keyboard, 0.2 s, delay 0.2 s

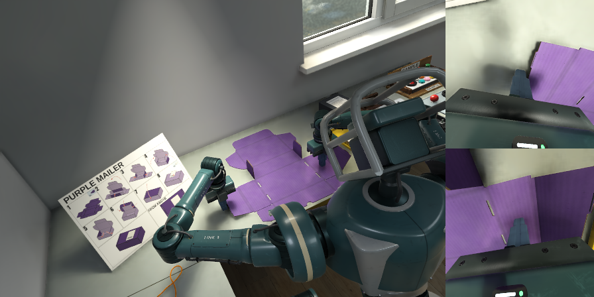R 237 883 938, 0 100 0, 92 0 38, 0. L -168 883 777, 0 100 1, 92 -1 39, 0. Base. Camera 1698, -12 61 78, 98 19 0

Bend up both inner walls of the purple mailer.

L> d7 r4 w3
